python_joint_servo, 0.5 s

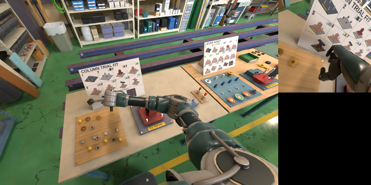R joints 51 24 -73 94 22 -76 77, 575 11 947, 0 9 -100, 99 -13 -1, 28, tips 16 17 106, 16 77 108, 6 44 74, -10 40 66, -21 39 60. Torso joints 839. Base. Head -20 49. Camera 127 -29 1556, 61 -22 -76, -34 -94 0
arm.servo_j([0.894, 0.422, -1.268, 1.644, 0.375, -1.333, 1.342])
arm.gripper.move(0.028)
arm.move_thumb(0.016, 0.017, 0.106)
arm.move_index(0.016, 0.077, 0.108)
arm.move_middle(0.006, 0.044, 0.074)
arm.move_ring(-0.010, 0.040, 0.066)
arm.move_little(-0.021, 0.039, 0.060)
torso.move(0.839)
base.move(0.000, 0.000, 0.000)
head.move(-0.349, 0.859)

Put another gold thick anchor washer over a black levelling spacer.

arm.servo_j([0.845, 0.113, -1.326, 1.422, 0.189, -1.455, 1.622])
arm.move_thumb(0.015, 0.017, 0.106)
arm.move_ring(-0.010, 0.041, 0.065)
